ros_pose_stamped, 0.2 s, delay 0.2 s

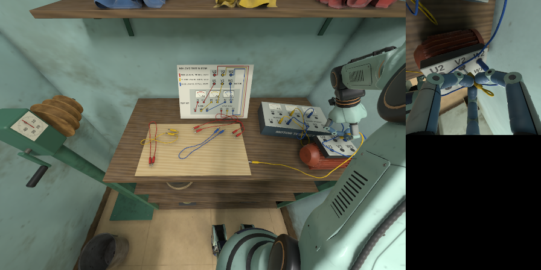R 367 -362 1087, -32 -44 -84, -50 -67 54, 7, tips 0 -8 130, 12 5 133, -13 5 133. Base. Camera 47 209 1521, 60 -1 -80, -1 -100 0
pose: {position: {x: 0.3668, y: -0.3620, z: 1.0869}, orientation: {x: 0.911, y: -0.299, z: -0.085, w: 0.270}}
gripper: {position: 0.0067}
thumb: {thumb_x: 0.0000, thumb_y: -0.0079, thumb_z: 0.1303}
index: {index_x: 0.0117, index_y: 0.0048, index_z: 0.1334}
middle: {middle_x: -0.0126, middle_y: 0.0052, middle_z: 0.1332}
base: {forward: 0.0000, left: 0.0000, turn_left: 0.000}

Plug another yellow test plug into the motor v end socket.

pose: {position: {x: 0.3664, y: -0.3620, z: 1.0787}, orientation: {x: 0.911, y: -0.299, z: -0.085, w: 0.270}}
gripper: {position: 0.0000}
thumb: {thumb_x: 0.0000, thumb_y: -0.0081, thumb_z: 0.1309}
index: {index_x: 0.0027, index_y: 0.0036, index_z: 0.1283}
middle: {middle_x: -0.0036, middle_y: 0.0033, middle_z: 0.1280}
base: {forward: 0.0001, left: 0.0000, turn_left: 0.000}
